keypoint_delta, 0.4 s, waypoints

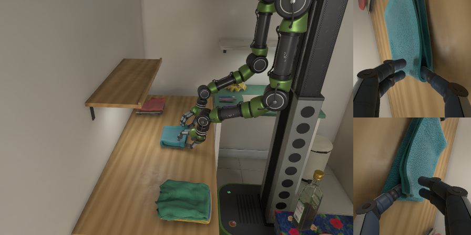R 42 848 1340, -68 62 -40, -53 -79 -31, 21, tips 0 -19 145, 12 18 146, -12 19 146. L 26 843 1172, -65 62 44, 52 78 -35, 21, tips 0 19 145, 12 -18 147, -12 -18 147. Base. Camera 891, 0 51 86, 100 1 0

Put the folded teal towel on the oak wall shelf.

R520500511498497498503504501t500500500i500500500m500500500 L520500489502504498498497501t500500500i500500500m500500500 B500500500
